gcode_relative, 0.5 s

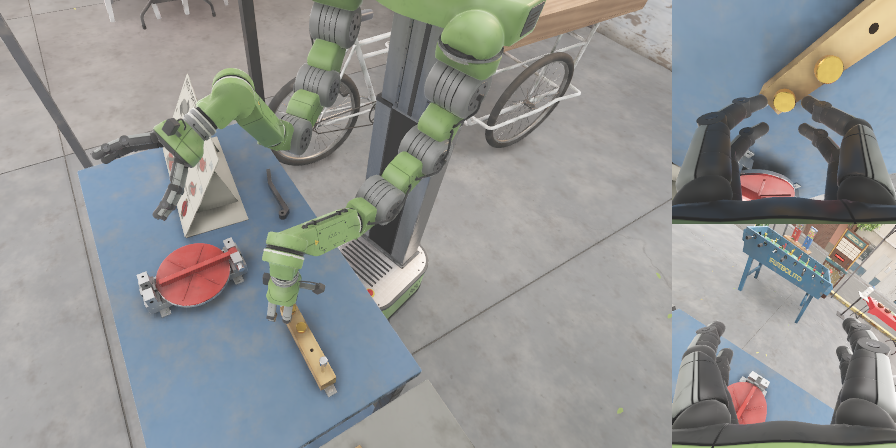R 754 -47 1227, 93 -3 -35, 15 -88 46, 126, tips 18 -74 147, 18 74 147, -18 74 147, -18 -74 147. L 615 181 871, 4 -6 -100, 82 58 0, 37, tips 19 26 146, 18 -26 146, -18 -26 146, -18 26 146. Base. Camera 858 557 1768, -45 -41 -79, -71 70 4

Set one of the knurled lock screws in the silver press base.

T2 G91 G1 X0.1 Y-1.1 Z-5.4 A0.0 B0.0 C0.0 S30.0
T2 M100 (thumb) 0.0 -5.4 0.0
T2 M100 (index) 0.0 5.2 0.1
T2 M100 (middle) 0.0 5.1 0.0
T2 M100 (ring) 0.0 -5.1 0.0
